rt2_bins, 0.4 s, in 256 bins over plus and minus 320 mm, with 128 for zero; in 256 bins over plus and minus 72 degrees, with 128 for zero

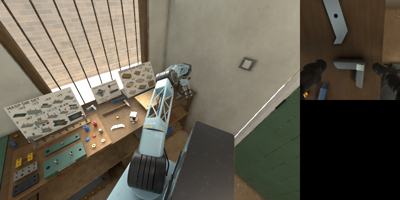R 165 -917 58, 0 1 -100, -85 53 1, 89, tips 0 -58 176, 30 124 157, 0 55 178, -30 124 157. Base. Head -61 42. Camera -20 129 846, 36 -65 -67, -88 -48 0

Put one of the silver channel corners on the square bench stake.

0 129 129 117 128 128 128 106 128 128 128 128 128 128 128 128 128 128 128 128 128 128 128 128 128
